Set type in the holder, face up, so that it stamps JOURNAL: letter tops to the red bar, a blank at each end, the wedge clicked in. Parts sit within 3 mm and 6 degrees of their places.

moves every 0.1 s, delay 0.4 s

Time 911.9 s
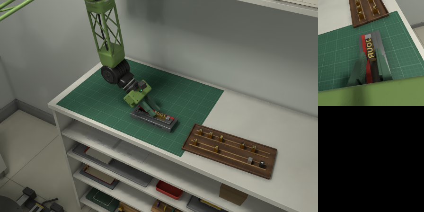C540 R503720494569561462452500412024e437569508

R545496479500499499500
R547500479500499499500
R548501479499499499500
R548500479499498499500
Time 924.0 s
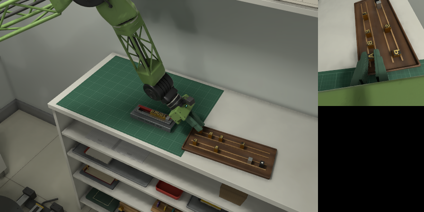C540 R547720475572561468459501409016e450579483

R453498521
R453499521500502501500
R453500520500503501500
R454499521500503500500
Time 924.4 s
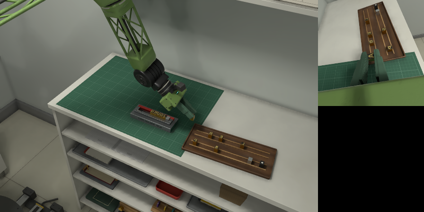C540 R536709480572561467458501409016e443565487

R455500521500502500500
R462504517500502500500
R471508512
R482513508
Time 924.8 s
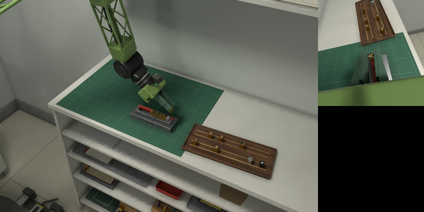C540 R515708489570562465455500411016e436559498

R490516504
R497512502
hold
hold
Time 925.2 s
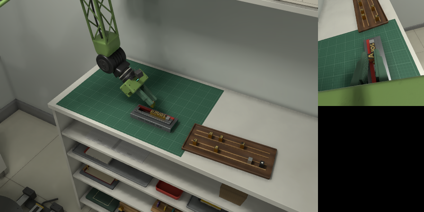C540 R499709496570561463453501412016e430558508

R500504500
R500509500
R500510500
R500509500
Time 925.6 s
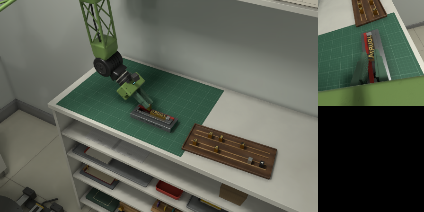C540 R496714497570561463453501412016e431561511

R501508500
R501507499
R501505499
R501504500
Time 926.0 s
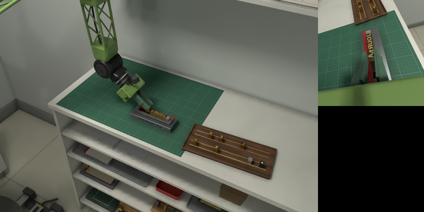C540 R496717497570561463452501412016e433564512

R500503500
hold
hold
hold
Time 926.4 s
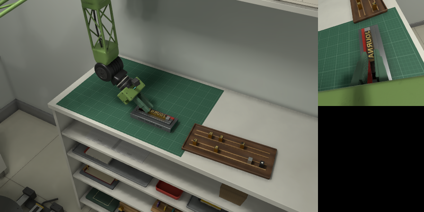C540 R496720497570561463453501412016e434567512

R500501500500501500510
R500501500500501500508
hold
hold
R501493500500500500504
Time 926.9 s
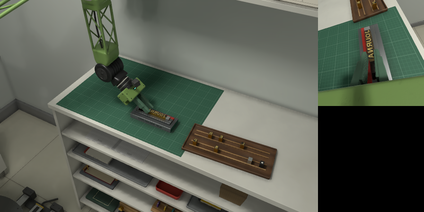C540 R497720497570561463453501412016e434567512

R501483499
R509478495500499500506
R523482490
R536490484
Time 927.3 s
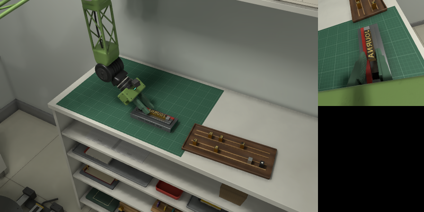C540 R497721497569561462452501412024e434568512

R544496480499499500500
R546499479499498499500
R547501479
R547501479500499499500
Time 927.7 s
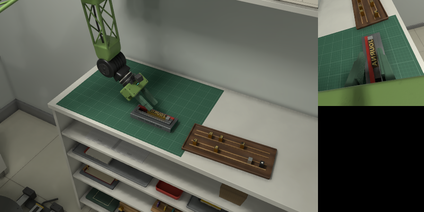C540 R501713495570561463453501412030e433561507

R547501480
R546500480500498499500
R546501479
R547501479500498499500
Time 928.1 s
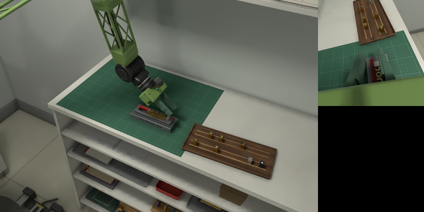C540 R521712486570561463454500411030e439565496

R547501480
R547501480500499499500
R547501480500498499500
R546501479500498499500
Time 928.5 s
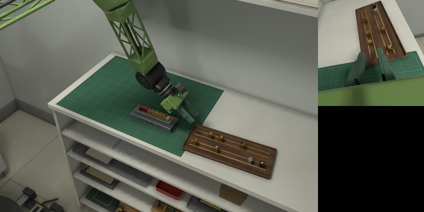C540 R542712477571560464455500411030e446571486

R546500480
R541503483500499499500
R534508486
R524513489499499499500
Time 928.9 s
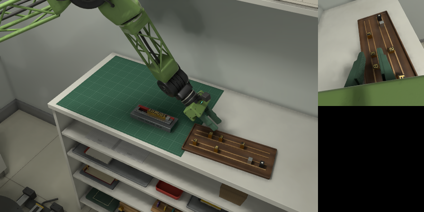C540 R563713467572560465457500410030e452580476

R516516493
R509514497500499499500
R504506499
hold
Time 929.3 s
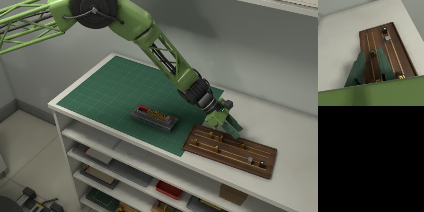C540 R581715459573559466458500409030e457592469

hold
hold
R500506500
R500511500
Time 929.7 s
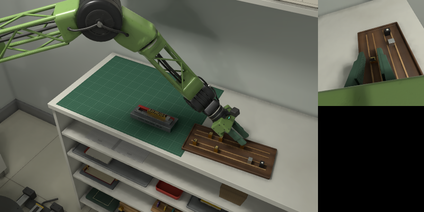C540 R586720457574558467459500409030e460599467

R500513500
R500510500
R500506500
hold
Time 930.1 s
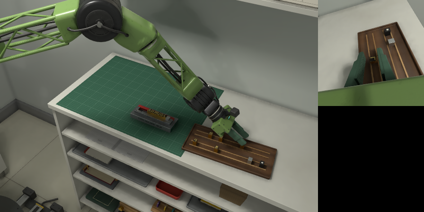C540 R586720457574558467459500409030e460600467

hold
R500500500500500500470
hold
hold
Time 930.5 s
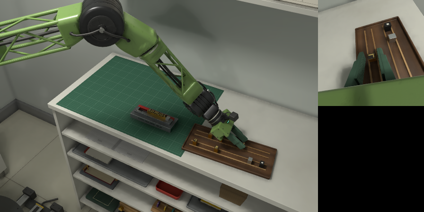C540 R586725457574558467459500409030e461603468

hold
hold
hold
hold
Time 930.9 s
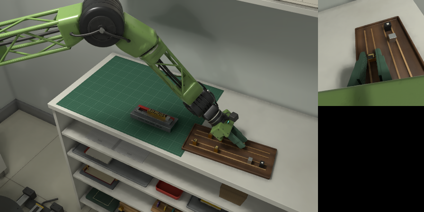C540 R586725457574558467459500409016e461603468

hold
R500489500
R499476501
R494465503
R487463506
R473474512500501500500
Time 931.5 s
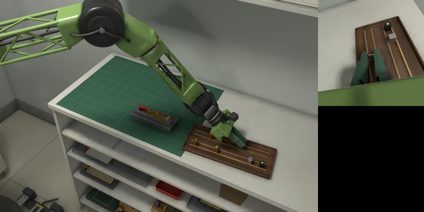C540 R586725457574558467459500409016e461603468

R461487517500502500500
R456496520
R454498521
R452499520500502501500
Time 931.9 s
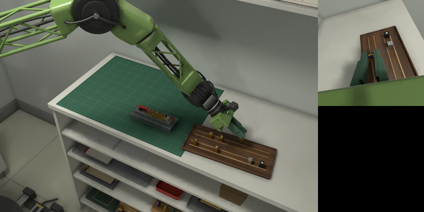C540 R583712459574558467459500409016e457591468

R452500521
R453501521
R453501521500502500500
R453500521
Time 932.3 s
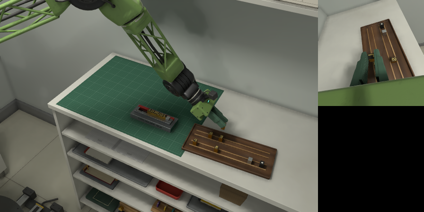C540 R564708467574558466458500409016e451577476

R453500521
R453500520500502501500
R453500521
R453500522
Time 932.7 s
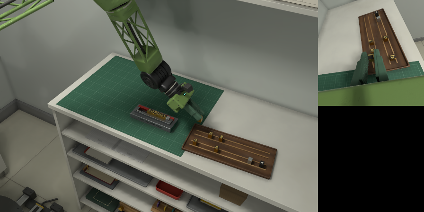C540 R543708476573558465456501410016e445569485

R453501521499502500500
R454500521
R456500520500502500500
R464503516
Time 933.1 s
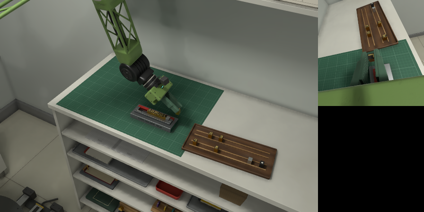C540 R522707486573558464455501411016e438562495

R473509513
R483515508
R490517504
R496511501
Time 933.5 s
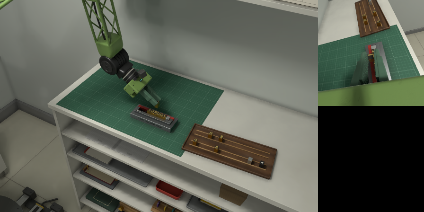C540 R502707495572558462453501412016e431558507

hold
hold
hold
R501504500
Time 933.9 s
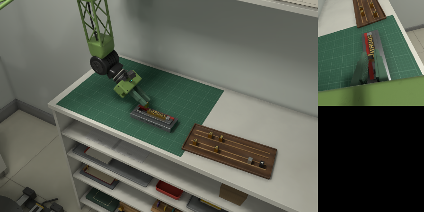C540 R493713499572558461452500412016e430562514

R500508500
R500511500
R500510500
R501508500
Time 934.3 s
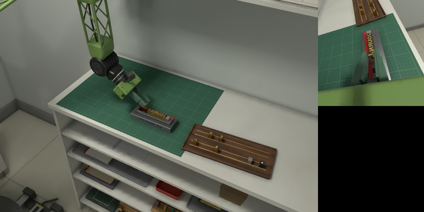C540 R493713499572558461452500412016e430562514

R501506500
R501505499
R501505499
hold
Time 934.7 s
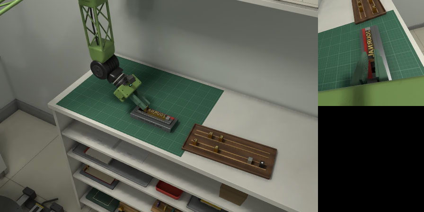C540 R493717499572558461452500412016e432566515

R500501500
hold
hold
R500500500500500500510
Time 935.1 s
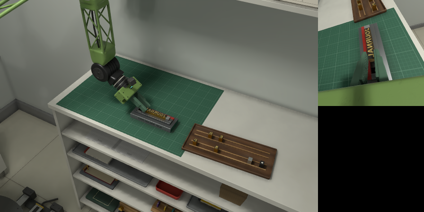C540 R494720499572558461452500412016e433569515

R500500500500500500508
hold
hold
R501494500500500500504
R501483499
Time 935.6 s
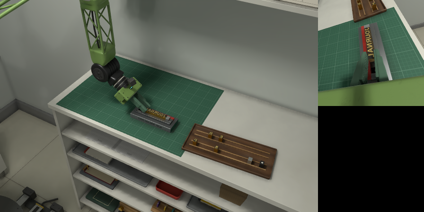C540 R494720499572558461452500412017e433569515

R509478494500500500505
R523482486
R536490478
R541497474500499500500
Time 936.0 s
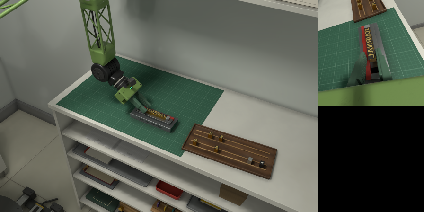C540 R494719499572558461452500412025e433568515

R544500472500498500500
R545501472
R544500473500499500500
R544500473
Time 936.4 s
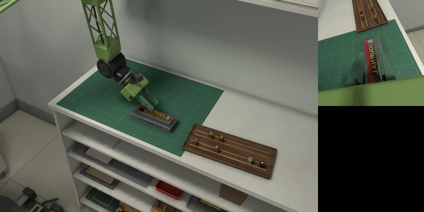C540 R503712493571558461452500412030e434562507

R545501472500498499500
R545501472
R544501473
R544501474500498500500
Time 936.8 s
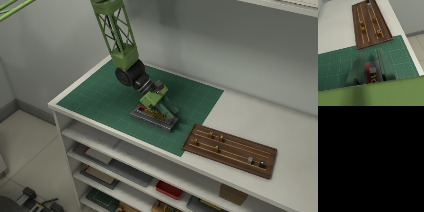C540 R523712481572559462454500411030e441566493

R544501473
R545501472
R545500473500499499500
R544500473500498499500
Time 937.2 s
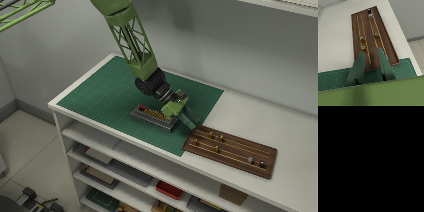C540 R543712468573558463455500411030e447571480

R544501473
R544501473
R539504477501499500500
R532507481
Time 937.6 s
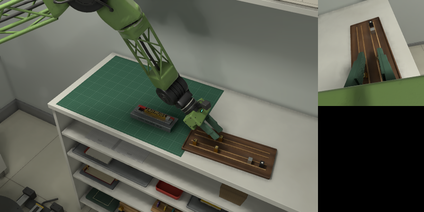C540 R563713456573558464456500410030e453579469

R524512486500499499500
R516517491
R509514496
R503506499
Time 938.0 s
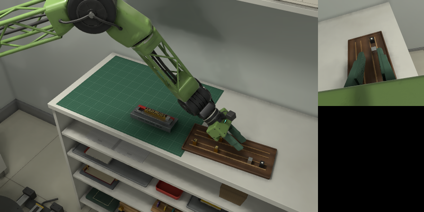C540 R581713444573559466458500409030e458590459

hold
hold
R500506501
R500512500
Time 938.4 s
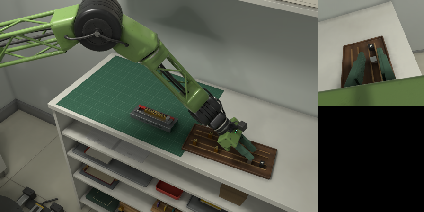C540 R589719439574558466458500409030e461600455

R500513500
R500511500
hold
R500503500
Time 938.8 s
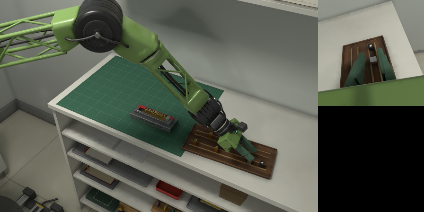C540 R589720439574558466459500409030e461601455

hold
R500500500500500500470
R500501500
hold
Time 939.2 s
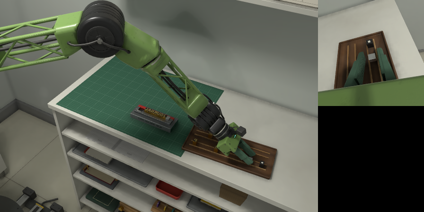C540 R589725439574558466459500409030e462605456

hold
hold
hold
hold
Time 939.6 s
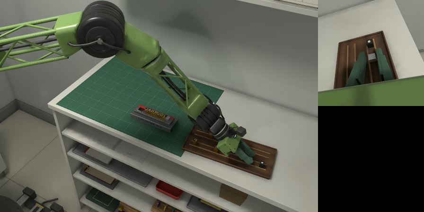C540 R589725439574558466459500409021e462605455

hold
R500488500
R499475501
R493465504
R487464508
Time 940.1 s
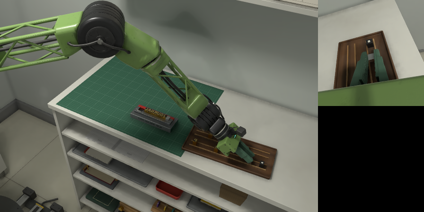C540 R589725439574558466459500409016e462605456

R474474516
R462487523500501501500
R457496527
R455499527500502500500
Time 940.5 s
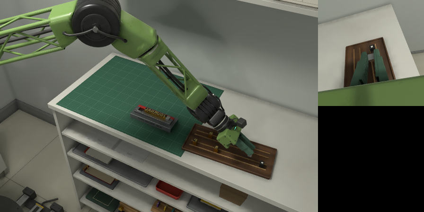C540 R587714440574558466459500409016e460596456

R455501527
R455500528
R455500528500501501500
R455500527500502501500
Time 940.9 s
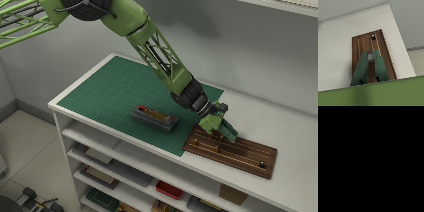C540 R570708451574558466458500409016e454581463

R455501527
R456500528
R455500527499502500500
R455501527
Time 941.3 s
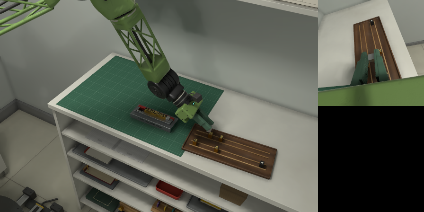C540 R550708463574558465457501410016e449571473

R455501528
R455500528500501500500
R456500528500502500500
R456500528
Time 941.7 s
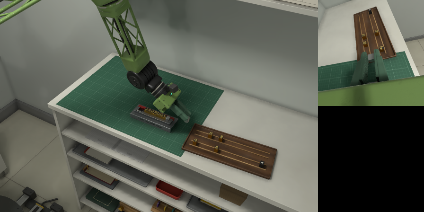C540 R530708475573558463455500411016e443565485

R456500527
R458501526500501501500
R465504522500502501500
R473508517
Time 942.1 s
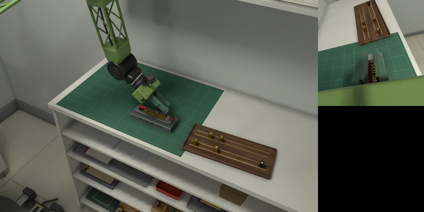C540 R511707488573557462454501411016e436560498

R483514510500501500500
R491517506
R497512503
hold
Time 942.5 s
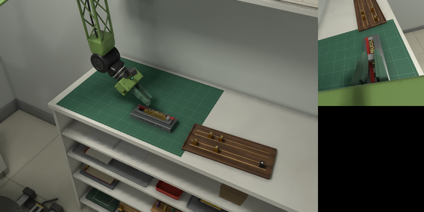C540 R494708499572558461453500412016e429558511

hold
hold
hold
hold
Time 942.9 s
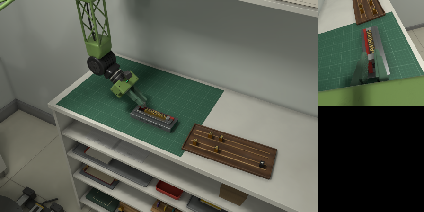C540 R490713501572558461452500412016e429562517

R500504499
R500509499
R500511500
R500509500
R501507500
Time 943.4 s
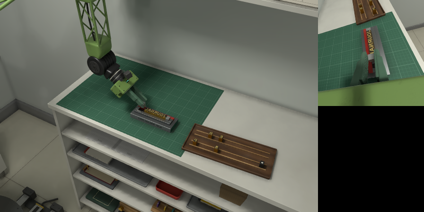C540 R490713501572558461452500412016e429562517

R501506500
R501506499
R501505499
hold
